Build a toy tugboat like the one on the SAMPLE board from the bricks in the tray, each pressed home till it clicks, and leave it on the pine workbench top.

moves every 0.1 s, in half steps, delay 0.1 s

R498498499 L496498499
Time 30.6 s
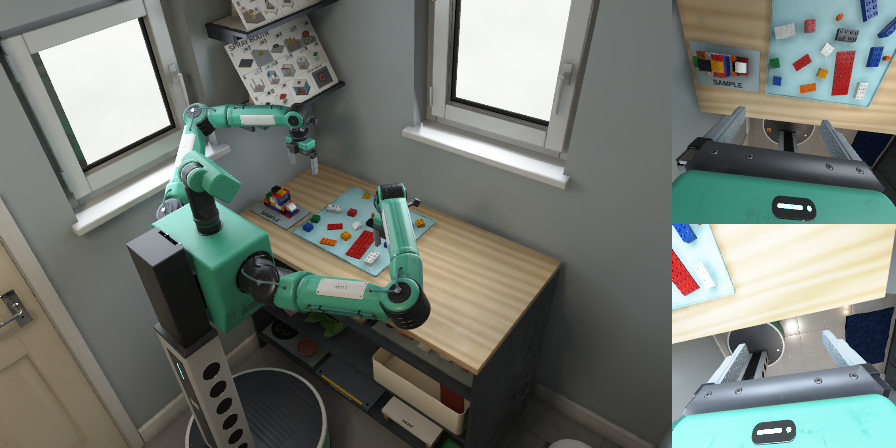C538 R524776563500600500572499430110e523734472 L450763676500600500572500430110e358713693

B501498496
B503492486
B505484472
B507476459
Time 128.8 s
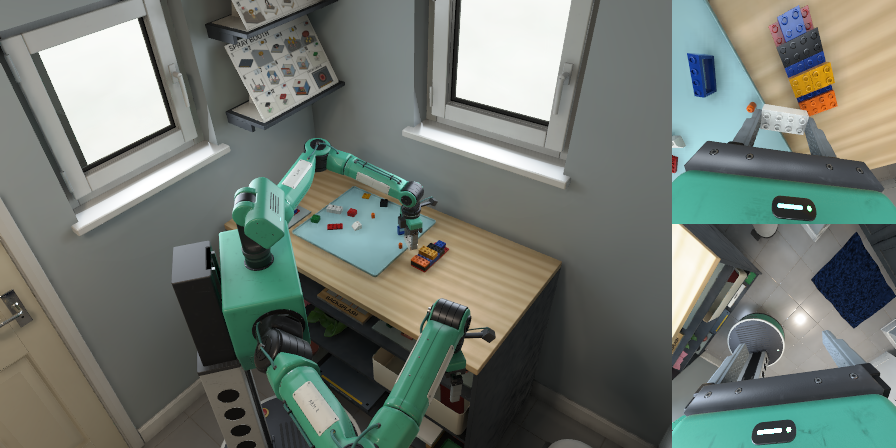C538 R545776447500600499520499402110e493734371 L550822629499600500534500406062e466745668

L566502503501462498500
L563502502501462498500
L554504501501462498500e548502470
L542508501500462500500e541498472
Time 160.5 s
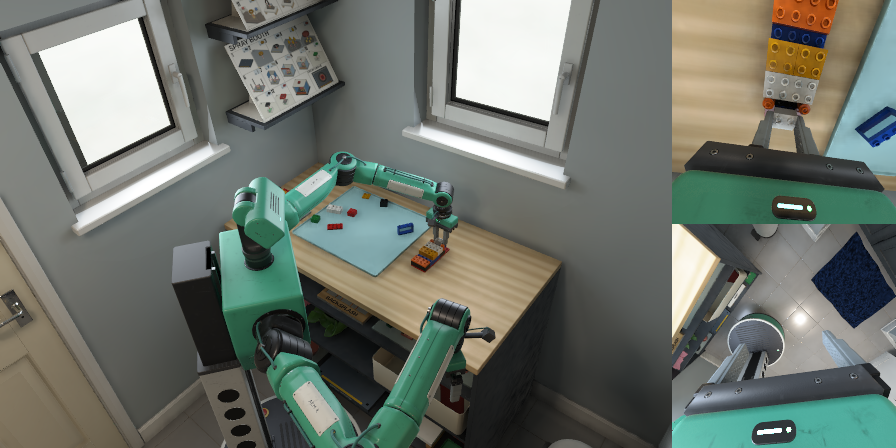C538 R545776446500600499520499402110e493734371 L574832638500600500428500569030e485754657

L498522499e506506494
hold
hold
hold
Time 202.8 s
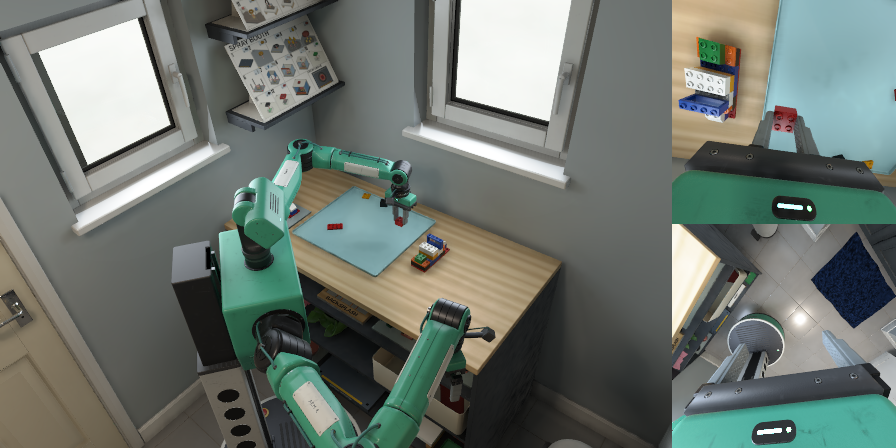C538 R545776447500600499520499402110e493734371 L541812645499600500424500565030e453747674

L575496414501508498500e596484459
L572500419499506497500e593492455
L565506425498506499500e582500456
L546512444
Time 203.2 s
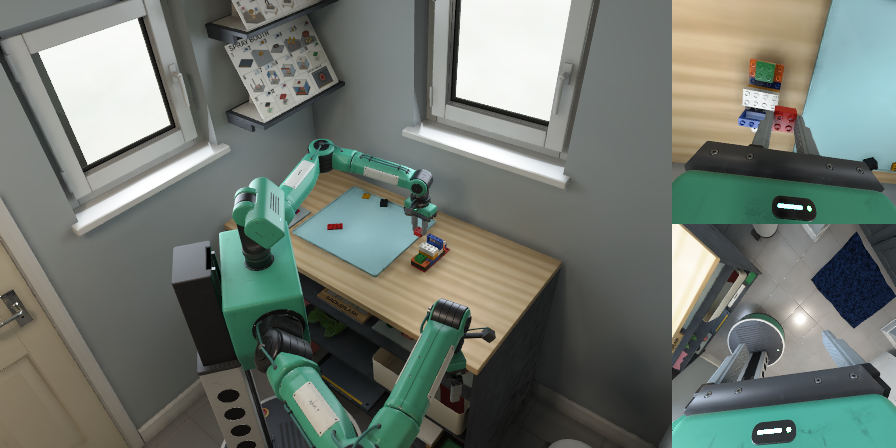C538 R545776446500600499520499402110e493734371 L558813626499600499428500569030e471745665

L528516467501502498500
L511510487
hold
L497498501
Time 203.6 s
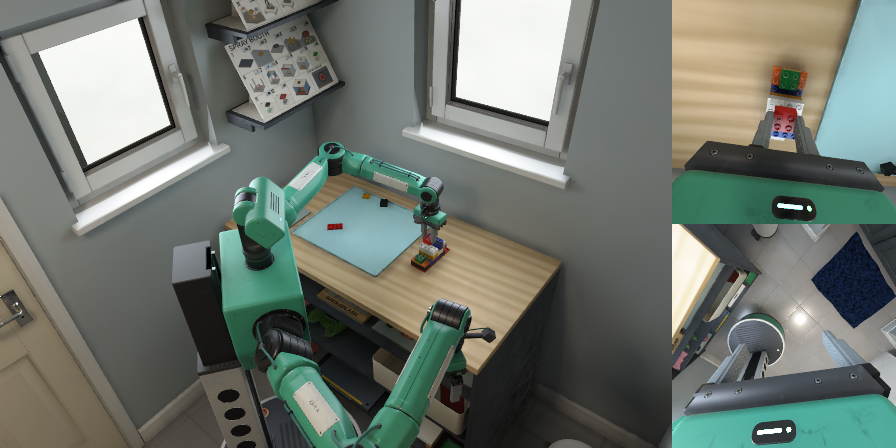C538 R545776447500600499520499402110e493734371 L560815623500600500428500570030e476746663

hold
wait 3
L497500501
hold
hold
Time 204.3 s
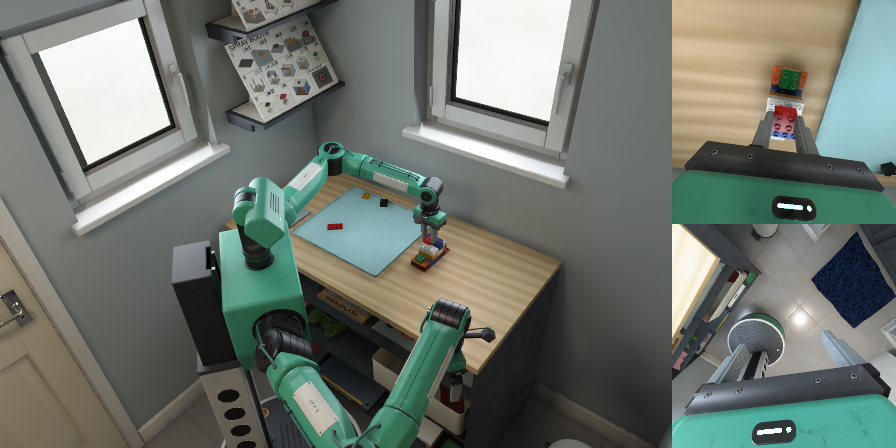C538 R545776447500600499520499402110e493734371 L560816623500600500428500570030e476746663

hold
L497504501
L497510501500502500500
L497514501
L497514501
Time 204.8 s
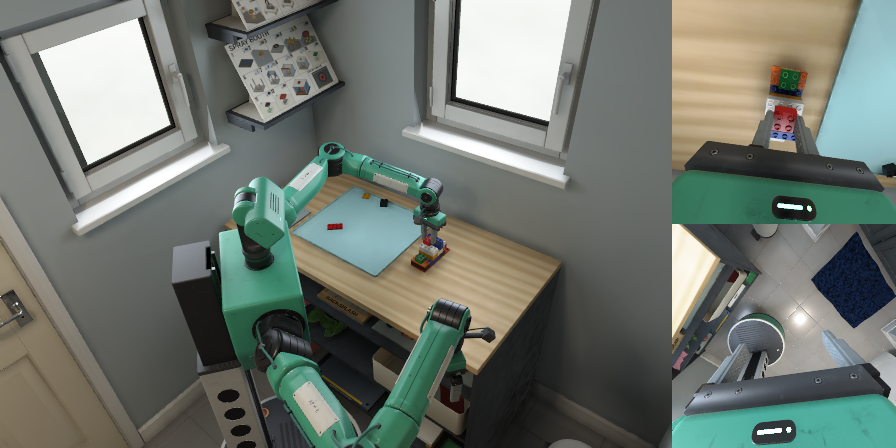C538 R545776447500600499520499402110e493734371 L560818623500600500429500570030e476747663

L497514501
L497514501
L498510499
L498506499
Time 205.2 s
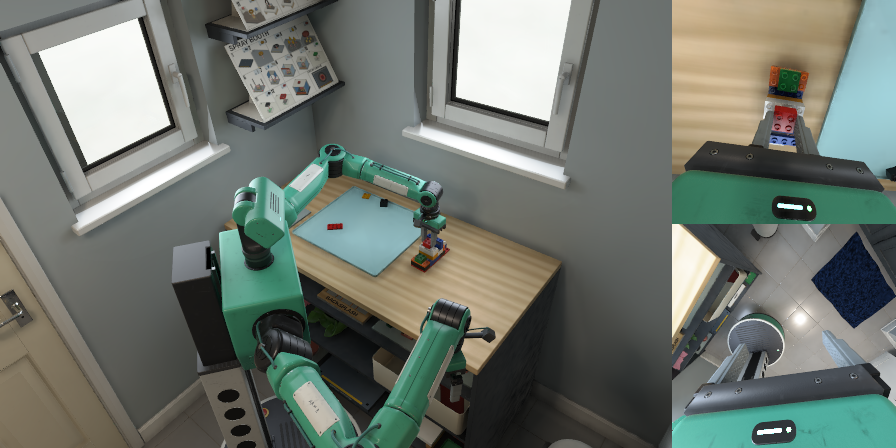C538 R545776447500600499520499402110e493734371 L560821623500600500429500570030e476748663

L498502499
L498504499
L498508499
L498512499
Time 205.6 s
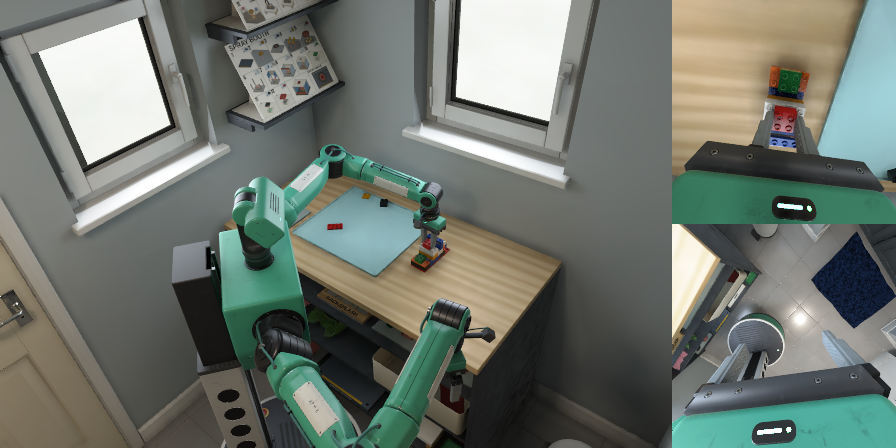C538 R545776446500600499520499402110e493734371 L560821623500600500429500570030e477749663

L497518501
L497524501
hold
hold
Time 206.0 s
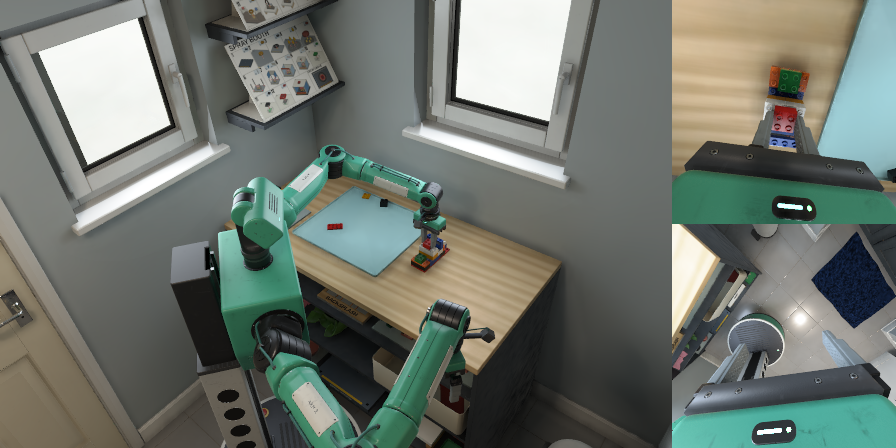C538 R545776446500600500520500402110e493734371 L560821623500600500429500570030e477749662

L497512501
L497500501e501490498
L497498501e501490498
Le503500499
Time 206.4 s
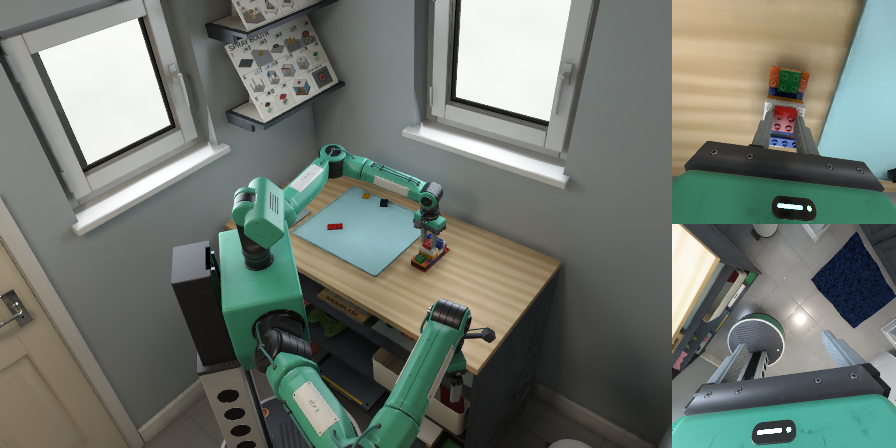C538 R545776447500600499520499402110e493734371 L560821623500600500429500570030e477748662

L496496499
hold
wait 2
L497496501
hold
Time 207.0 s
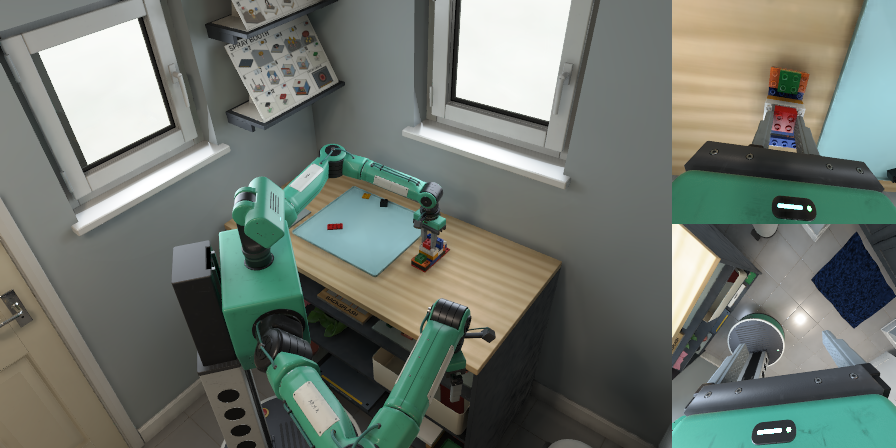C538 R545776446500600499520499402110e493734371 L560821623500600500429500570030e477748663

L498498499503498499500
L498502499
L498504499
L498508499
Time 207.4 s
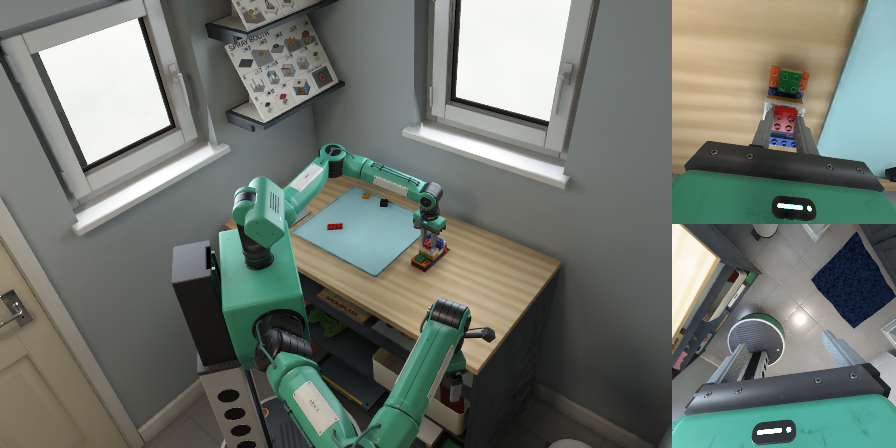C538 R545776446500600499520499402110e493734371 L560821623501600501428500570030e477748663

L498512499
L498516499
L497520501
hold
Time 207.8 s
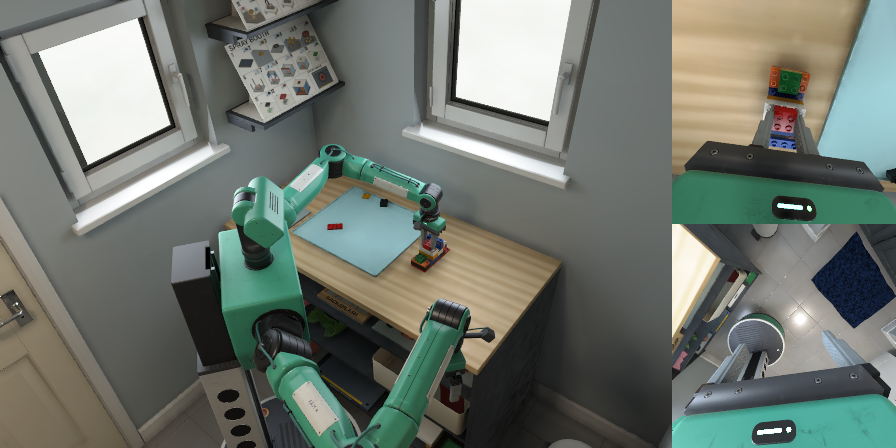C538 R545776446500600499520499402110e493734371 L560822623501600501428500570030e477749662

hold
L497520501
L497524501
hold
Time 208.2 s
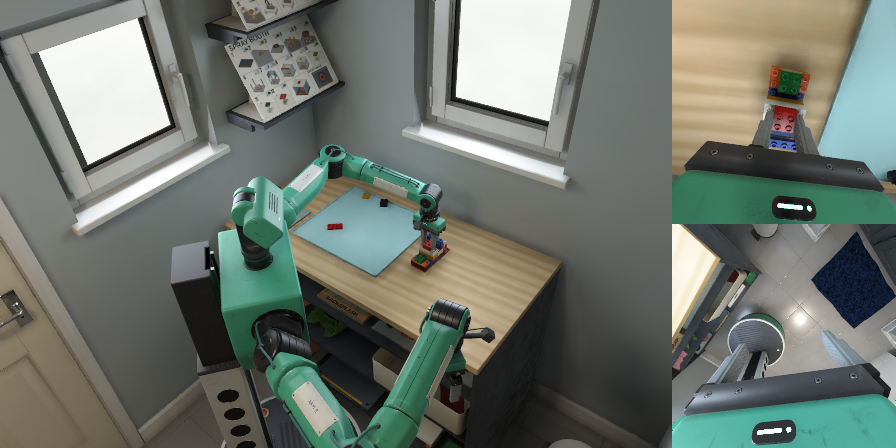C538 R545776446500600500520500402110e493734371 L560822623501600500428500570030e477749662

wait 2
L497510501
L498498499500500500510
L498496499
hold
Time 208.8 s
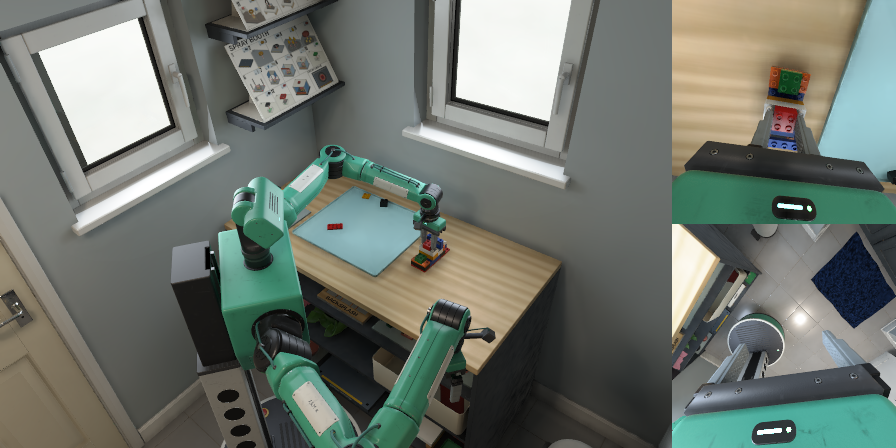C538 R545776447500600499520499402110e493734371 L561822623500600500428500570040e477749662

L494494500
L496492501
L495476503
L489458507500500500537e493478502
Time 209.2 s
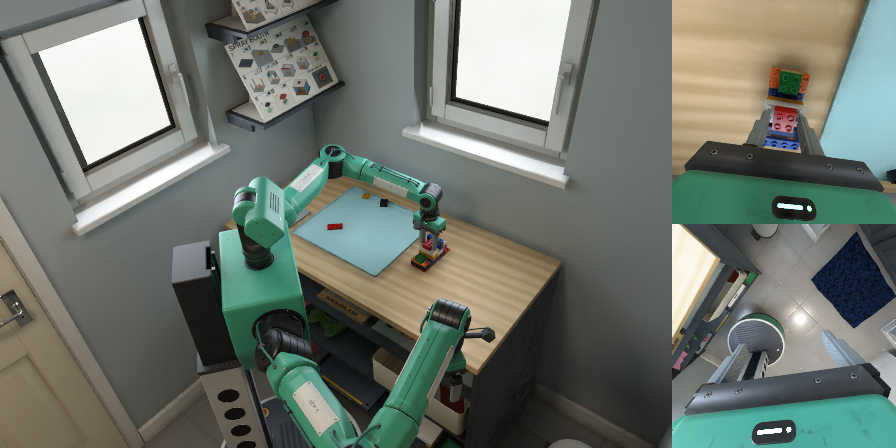C538 R545776446500600499520499402110e493734371 L560820623501600500428500570040e476748663

L459454526500498500500
L429464548500494500500
L409482562500488500500
L404494565500484500500
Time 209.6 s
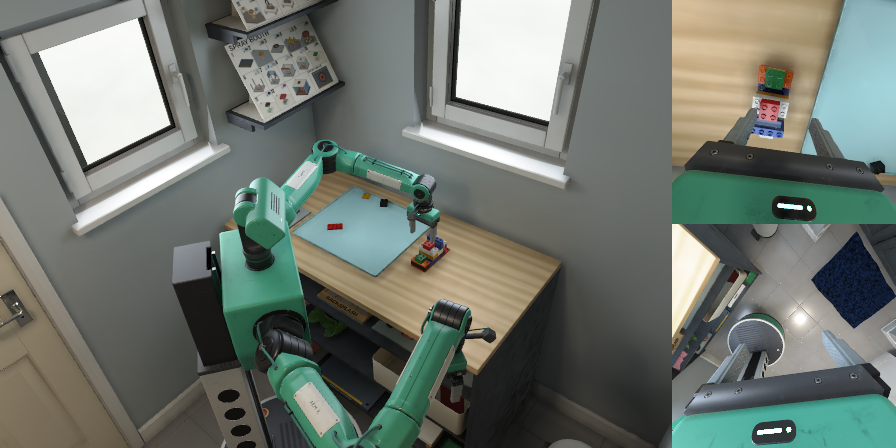C538 R545776446500600500520500402110e493734371 L550813630501600501426500568077e463746670

L405504563499480502500
L408510562499478502500e405510531
L408516562499476502500
L408518562500474500500
